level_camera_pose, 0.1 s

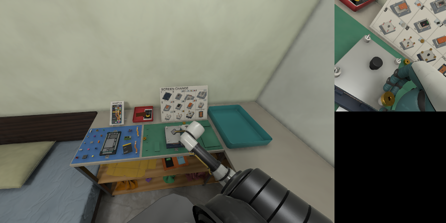R 112 625 455, -1 100 -2, -10 2 100, 28, tips 14 25 125, 24 67 126, 6 69 126, -10 43 56, -22 42 51. Base. Head -32 40. Camera 696, 0 65 76, 100 -1 0
R528656364499600498490502600028t500500500i500500500m500500500r500500500l500500500 B500500500 E500500

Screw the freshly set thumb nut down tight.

R528656364499600498490502600030t501500500i500501500m500501500r500497504l501498503 E501500
